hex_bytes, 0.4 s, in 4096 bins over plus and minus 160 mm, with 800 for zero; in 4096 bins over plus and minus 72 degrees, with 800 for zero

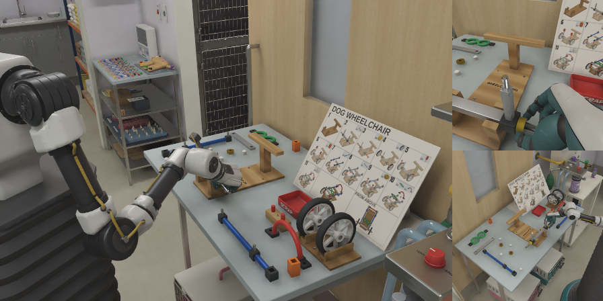R -44 664 1182, -23 84 49, 91 0 42, 11, tips 15 29 124, 16 64 126, 6 45 63, -10 43 56, -22 41 51. Base. Camera 734, -2 42 91, 100 5 0

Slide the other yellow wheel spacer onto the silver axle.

800800800800800800C937FE7AD8037FE8678058007FF84D8037F08387F77FD824800800800
